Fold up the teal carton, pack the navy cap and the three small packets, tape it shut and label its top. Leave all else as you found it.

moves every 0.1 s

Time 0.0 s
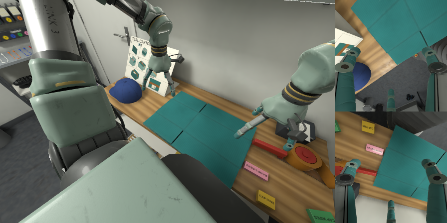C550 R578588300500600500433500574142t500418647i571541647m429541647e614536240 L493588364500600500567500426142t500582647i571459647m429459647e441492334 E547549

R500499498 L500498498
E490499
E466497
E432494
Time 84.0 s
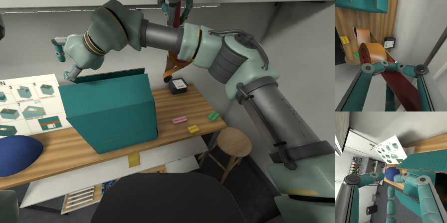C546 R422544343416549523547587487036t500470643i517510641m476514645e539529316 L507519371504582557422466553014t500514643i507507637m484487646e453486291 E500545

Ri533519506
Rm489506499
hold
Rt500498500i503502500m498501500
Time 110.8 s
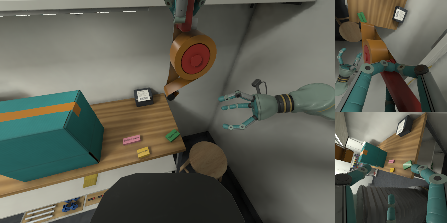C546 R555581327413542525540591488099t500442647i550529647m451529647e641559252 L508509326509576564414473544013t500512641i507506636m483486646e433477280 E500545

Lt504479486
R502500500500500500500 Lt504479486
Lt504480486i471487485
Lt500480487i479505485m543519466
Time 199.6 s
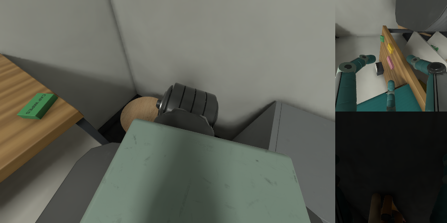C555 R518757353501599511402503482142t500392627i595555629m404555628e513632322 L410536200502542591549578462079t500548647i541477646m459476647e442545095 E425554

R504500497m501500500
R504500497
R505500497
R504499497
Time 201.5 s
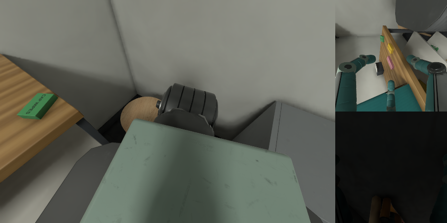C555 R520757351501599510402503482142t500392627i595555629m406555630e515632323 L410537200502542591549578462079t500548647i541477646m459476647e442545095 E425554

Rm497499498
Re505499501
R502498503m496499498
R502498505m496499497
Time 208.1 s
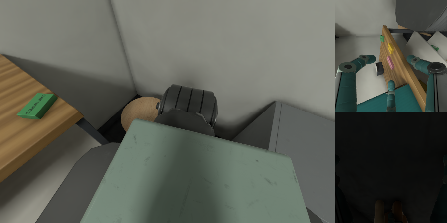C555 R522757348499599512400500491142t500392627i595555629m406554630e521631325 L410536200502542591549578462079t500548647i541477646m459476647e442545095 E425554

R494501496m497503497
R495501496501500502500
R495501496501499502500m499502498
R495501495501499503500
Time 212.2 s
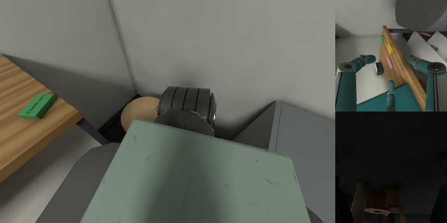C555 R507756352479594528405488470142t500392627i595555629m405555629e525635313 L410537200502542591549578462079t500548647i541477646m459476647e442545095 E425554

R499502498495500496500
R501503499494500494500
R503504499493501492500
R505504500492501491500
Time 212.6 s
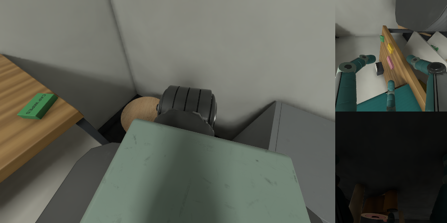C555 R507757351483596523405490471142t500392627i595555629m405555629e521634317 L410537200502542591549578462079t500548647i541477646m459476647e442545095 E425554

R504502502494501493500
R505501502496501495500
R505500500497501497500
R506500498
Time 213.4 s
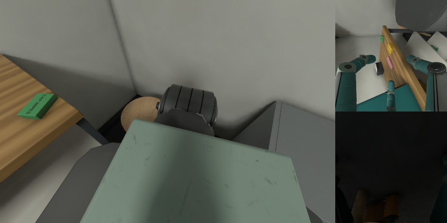C555 R510759350492598516404496474142t500392627i595555629m403556627e514635316 L410537200502542591549578462079t500548647i541477646m459476647e442545095 E425554

R507500497498501498500e499501497
R507500497498502499500e498502496
R508500497498502499500m502498502e500502497
R509500497e503500499
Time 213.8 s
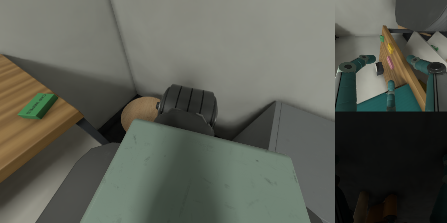C555 R512759350493599515403497475142t500392627i595555629m405556628e515635316 L410537200502542591549578462079t500548647i541477646m459476647e442545095 E425554

R509500497e505499502
R508499499499502499500e506498504
R508499499e505499503
R508499499e504500501
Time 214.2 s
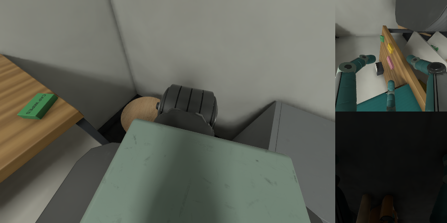C555 R515759349494599514403497476142t500392627i595555629m406555629e516635317 L410537200502542591549578462079t500548647i541477646m459476647e442545095 E425554

R506500499499501499500m499499500e502500500
R504500499e501500499
Rm499499500
hold
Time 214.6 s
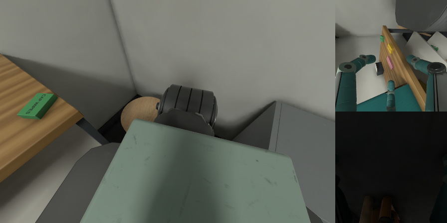C555 R516759349495599514403498477142t500392627i595555629m404555628e517635317 L410537200502542591549578462079t500548647i541477646m459476647e442545095 E425554

hold
R500499500500500500500m501500501
hold
Rm501500500
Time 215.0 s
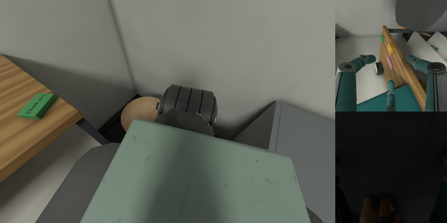C555 R517759349495599514403498477142t500392627i595555629m404555629e517635317 L410536200502542591549578462079t500548647i541477646m459476647e442545095 E425554

hold
hold
R501499500m499501499
R503499500m498502498
R504499500
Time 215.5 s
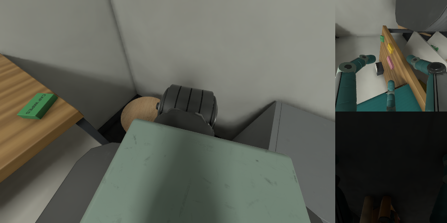C555 R517759349495599514403498477142t500392627i595555629m405555629e517635317 L410536200502542591549578462079t500548647i541477646m459476647e442545095 E425554

R505499500500500499500
R505499500
R505498500
R505498500m499499500
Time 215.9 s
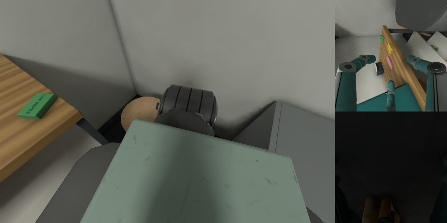C555 R518759349496599514403499477142t500392627i595555629m405556628e518634318 L410536200502542591549578462079t500548647i541477646m459476647e442545095 E425554

R506498501
hold
R503499500
hold
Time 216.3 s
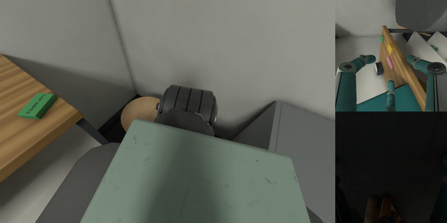C555 R519758349496599514403499477142t500392627i595555629m403556627e520634319 L410536200502542591549578462079t500548647i541477646m459476647e442545095 E425554

Rm502498502
hold
Rm502498502
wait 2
R501499500500501499500
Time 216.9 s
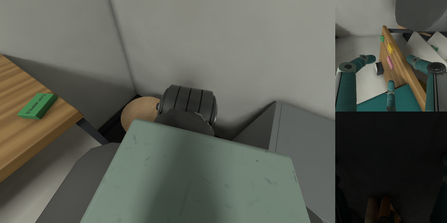C555 R520758349496599514403499477142t500392627i595555629m405554629e520634319 L410536200502542591549578462079t500548647i541477646m459476647e442545095 E425554

R502499500m499500500
hold
R503499500
R503499501m500499500e497503493
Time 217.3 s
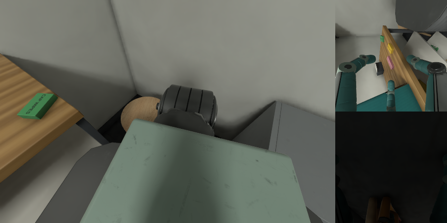C555 R520758349497599514403500477142t500392627i595555629m404555629e520633320 L410536200502542591549578462079t500548647i541477646m459476647e442545095 E425554

R504499501m501499500e497503493
Re497503494
R501500500499500500500
Re499501499
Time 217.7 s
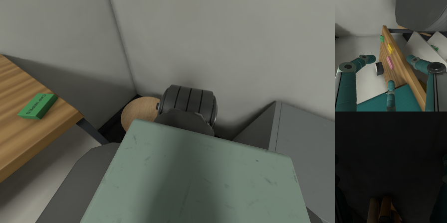C555 R521759349497599514403500477142t500392627i595555629m407554630e519634318 L410537200502542591549578462079t500548647i541477646m459476647e442545095 E425554

Rm497501498e500501499
R500499500m497502497
Re500500500
Rm499501500
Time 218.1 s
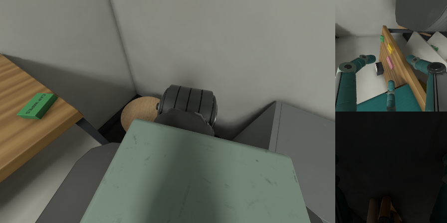C555 R521758349497599513403500478142t500392627i595555629m405554629e520634318 L410536200502542591549578462079t500548647i541477646m459476647e442545095 E425554

Rm499501499
hold
Rm502499501
Rm500499499
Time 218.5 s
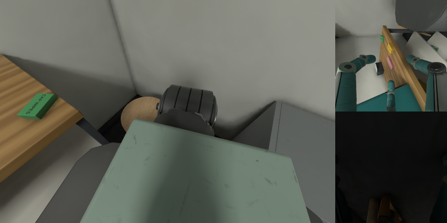C555 R521759349497599513403500477142t500392627i595555629m407554632e519634318 L410537200502542591549578462079t500548647i541477646m459476647e442545095 E425554

Rm498500496
Rm497501494
R496496500501499501500m496502493
R495492498501497502500m495502491
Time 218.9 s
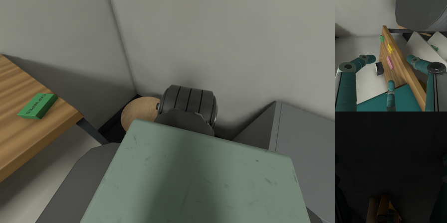C555 R520758349497599514403500477142t500392627i595555629m407553632e520634319 L410537200502542591549578462079t500548647i541477646m459476647e442545095 E425554

R497487494500496502500m496502494
R503483489500495501500m497502496e507474543
R506479487500494501500m498502497e503474541
R509477486501493500500e503475536
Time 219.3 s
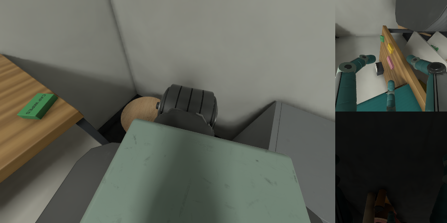C555 R520753346495599514404499471142t500392627i595555629m407554632e523626332 L410537200502542591549578462079t500548647i541477646m459476647e442545095 E425554

R509478487501493500500e504479528
R507484490m497502496e503486518
R504491494500497500500e502493509
Re500498504
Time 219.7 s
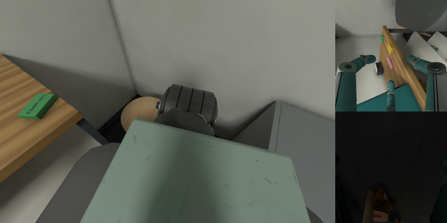C555 R522749343494599515406499466142t500392627i595555629m408553633e524621339 L410537200502542591549578462079t500548647i541477646m459476647e442545095 E425554

hold
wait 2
Rm497502496
Rt500504504i496497504m501499500
Rt500513512i487493511m509494507
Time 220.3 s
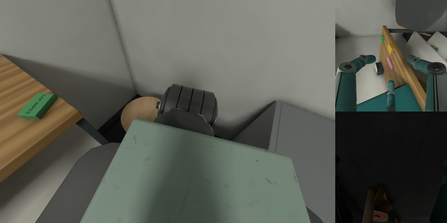C555 R522749343494599515406499466142t500392628i595555629m409553634e524621339 L410536200502542591549578462079t500548647i541477646m459476647e442545095 E425554

Rt500522516i480488515m516490510
Rt500521514i480489514m516491509
Rt500514508i487492508
hold
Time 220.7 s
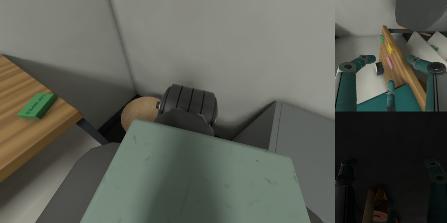C555 R522749343494599515406499466142t500416645i574543645m428542646e524621339 L410536200502542591549578462079t500548647i541477646m459476647e442545095 E425554

hold
hold
Rt500501500i498499501m501499501
Rt500506502i491495503m509495503
Rt500502500i498499500m502499500
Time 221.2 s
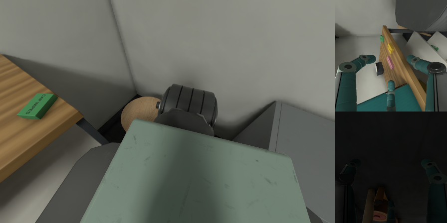C555 R522749343494599514406499466142t500420647i569539647m431540648e524621339 L410536200502542591549578462079t500548647i541477646m459476647e442545095 E425554

Rt500507502i490495503m509495503
Rt500502499i500500499m500500499
R500498500t500502501i496498501m503498501
Rt500496499i504502498m495503498
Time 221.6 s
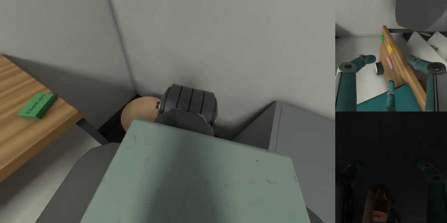C555 R522749343494599514406499466132t500425648i564537648m436537648e524621339 L410536200502542591549578462079t500548647i541477646m459476647e442545095 E425554

Rt500501500i499499500m501500500
Rt500510501i489493502m511493502
Rt500500499i501501499m500500499
Rt500503500i497498500m502498500
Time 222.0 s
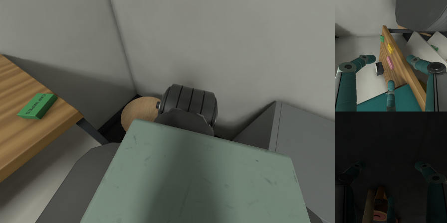C555 R522748343494599514406499466122t500429648i559534649m440534649e524620340 L410536200502542591549578462079t500548647i541477646m459476647e442545095 E425554

Rt500496498i505503497m494503497
Rt500501500i499500500m501500500
Rt500499499i503502499m499501499
R500499500500499501500t500503499i499500499m502499499
R500498500502498501500i499499499
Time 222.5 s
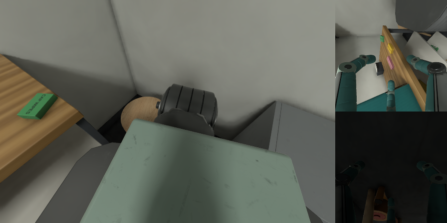C555 R522748343494599514406499466127t500428647i562536647m438536647e524620340 L410536200502542591549578462079t500548647i541477646m459476647e442545095 E425554

R500498500503496501500t500505501i496498501m503498501
R500498500504495501500t500500501i500499500m500500499
R501499500505495501500t500503500i496498500m503498500
R501499499505495501500i497498499
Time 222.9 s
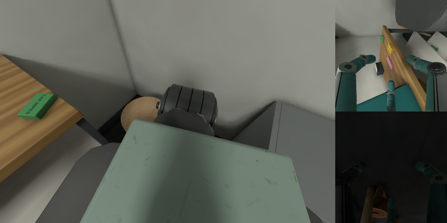C555 R522748343492598518408500462121t500431647i559534647m441534647e525620339 L410537200502542591549578462079t500548647i541477646m459476647e442545095 E425554

R500499499505495501500t500503500i497498500m504498500
R500498499505494500500t500503500i496498500
R500499500505494500500t500508500i496498500m503498500
R501499500504494500500t500503500i496498500m504498500
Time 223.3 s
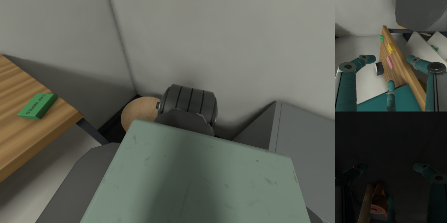C555 R522748343491597523410501456110t500437647i554531647m444532647e525621338 L410536200502542591549578462079t500548647i541477646m459476647e442545095 E425554

R501499500504495501500t500506500i496498500m504498500
R501499500505495501500t500506500i496498500m504498500
R500499500505495501500t500506500i496498500m508495500
R498499502505494501500t500506500i496498500m504498500
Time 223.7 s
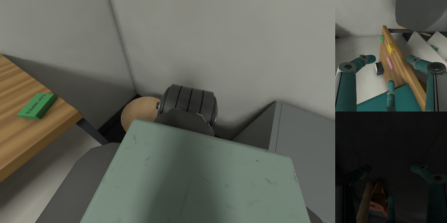C555 R522748343489596527413503451098t500444647i549529647m450529647e526622337 L410536200502542591549578462079t500548647i541477646m459476647e442545095 E425554

R497499505505494501500t500505500i496497500m504498500
R496499507505494501500t500505500i496497500m504498500
R496499508505494501500t500506500i496497500
R496499509505495501500t500503500i496498500m504497500
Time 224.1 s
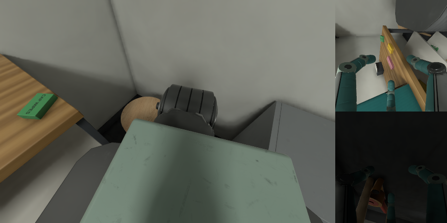C555 R521748345486594530416505446087t500450647i545526647m454527647e526623336 L410537200502542591549578462079t500548647i541477646m459476647e442545095 E425554

R496499509504495501500t500504500i496498500m504497500
R496500509504495501500t500505500i496498500m504497500
R496500509505494501500i496498500m504498500
R496500509505494501500t500505500i496498500m504498500
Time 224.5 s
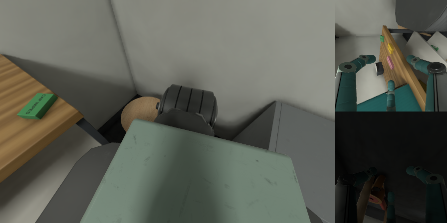C555 R520748348483592534419507441075t500456647i540523647m459523647e526624335 L410537200502542591549578462079t500548647i541477646m459476647e442545095 E425554

R496500508505494501500t500505500i496497500m504498500
R496500508505495501500t500505500i496497500m504497500
R496500508505495501500t500506500i496497500m509495500
R496500509505495501500t500505500i495498500m505497500
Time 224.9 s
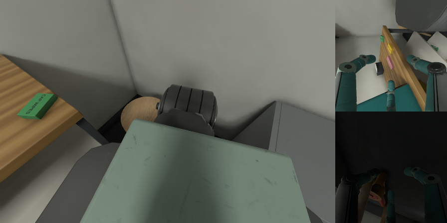C555 R518748351480590538423510437063t500463647i536520647m465520647e526625333 L410537200502542591549578462079t500548647i541477646m459476647e442545095 E425554

R496500509505494500500t500506500i495498500m505497500
R496500508504494500500i495498500m505497500
R496500508504494501500t500506500i495497500m505497500
R496500509505495501500i495497500m505497500
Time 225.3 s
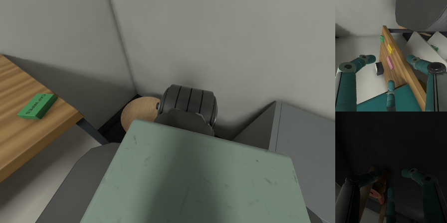C555 R517748354477588541427513433049t500469647i530518647m472516647e525626331 L410537200502542591549578462079t500548647i541477646m459476647e442545095 E425554

R496500509505495501500i495497500m504498500
R496500509t500502499i498499499m502499499
R496500508t500500499i497498500m502499500
R497499506
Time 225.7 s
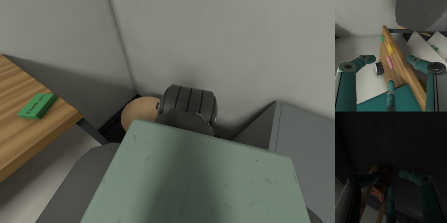C555 R516748357475586544430515430041t500473646i526515646m475514646e525627329 L410537200502542591549578462079t500548647i541477646m459476647e442545095 E425554

Rt500499500
hold
hold
R498501502
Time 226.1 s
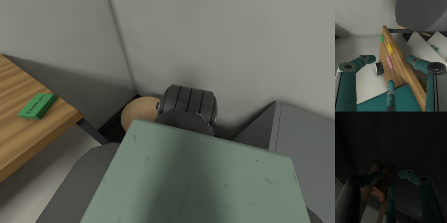C555 R515748357475586544430515430040t500472646i524514647m476514647e524627329 L410537200502542591549578462079t500548647i541477646m459476647e442545095 E425554

R497502504
R495503505
R495504506
R494504507
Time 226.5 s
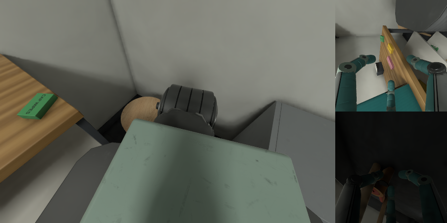C555 R514749359475586544430515430040t500472646i524514647m476514647e523628328 L410537200502542591549578462079t500548647i541477646m459476647e442545095 E425554

R494504506
R495503507
R496503507500501499500
R497504506
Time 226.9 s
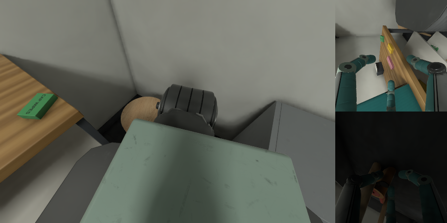C555 R512751361475586544430515431040t500472646i524514647m476514647e522630325 L410537200502542591549578462079t500548647i541477646m459476647e442545095 E425554

R498504507
R499504507500500500500
R498503506
R499501505
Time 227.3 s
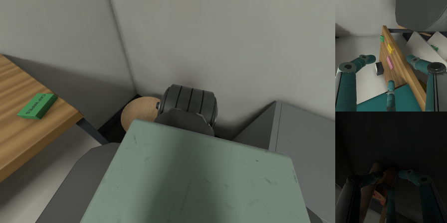C555 R512752363476586544430515431040t500472646i524514647m476514647e520633319 L410537200502542591549578462079t500548647i541477646m459476647e442545095 E425554

hold
hold
hold
hold
Rt500503501i496498500m504498500
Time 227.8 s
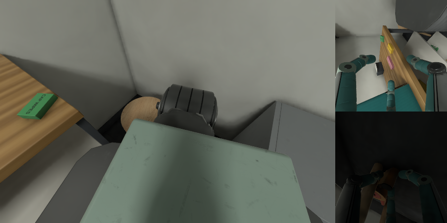C555 R512752364476586544430516431040t500472646i524514647m476514647e519634317 L410537200502542591549578462079t500548647i541477646m459476647e442545095 E425554

Rt500504501i495497500m505497500
Rt500505500m505497500
Rt500506500i496498500m504498500
Rt500506498i493496497m507496497
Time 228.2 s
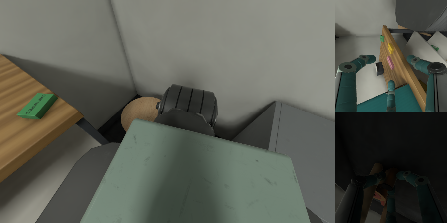C555 R512752364476586544430516431026t500479647i518511647m482510647e520634317 L410537200502542591549578462079t500548647i541477646m459476647e442545095 E425554

Rt500502500i498499500m501499500
hold
hold
Rt500501500
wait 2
Rt500504499i495497498m505497498
Rt500508497i490494495m510494495
Rt500508497i489493495m511494495
Rt500509496i489494495m510494495
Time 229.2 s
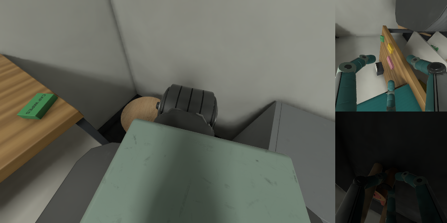C555 R512752364476587544430515431020t500481647i515509646m485510646e520634317 L410537200502542591549578462079t500548647i541477646m459476647e442545095 E425554

Rt500510495i490494495m509492495
hold
R500499499
R500499495t500511495i489493495m510490494
R499499492t500513494i488492494m512488493
R499500489m512488492
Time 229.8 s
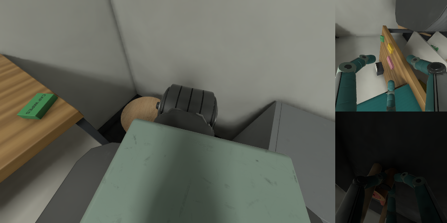C555 R512752363476587544430515431018t500481646i512508645m486510646e520634319 L410536200502542591549578462079t500548647i541477646m459476647e442545095 E425554

R499500488i492493495
R499499489t500510495i501499501m505486494
R498499489t500501499i503502502m500497499
R499499488t500497502i503503502m498503502
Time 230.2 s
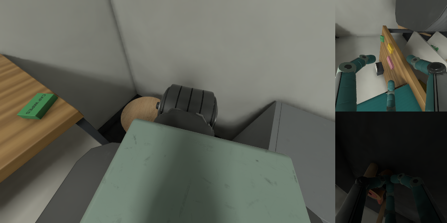C555 R511752359476586544430516431002t500489642i508503642m493502641e521632321 L410537200502542591549578462079t500548647i541477646m459476647e442545095 E425554

R500500489t500492504i508506504m491508505
Rm492506505
Rt500496502
hold
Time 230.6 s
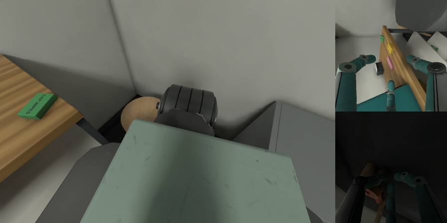C555 R511752357476586544430516431018t500482646i514508646m486509646e521632322 L410537200502542591549578462079t500548647i541477646m459476647e442545095 E425554

R500499500
R500499500
R500499500
R500499499
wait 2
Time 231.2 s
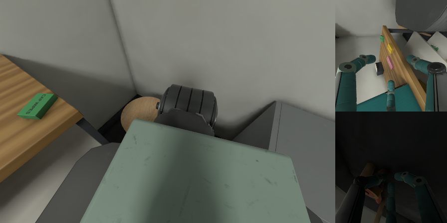C555 R511752356476586544430516431020t500482647i515509646m485509647e521632322 L410537200502542591549578462079t500548647i541477646m459476647e442545095 E425554

hold
R504497496
R508494493
R514491487498502500500
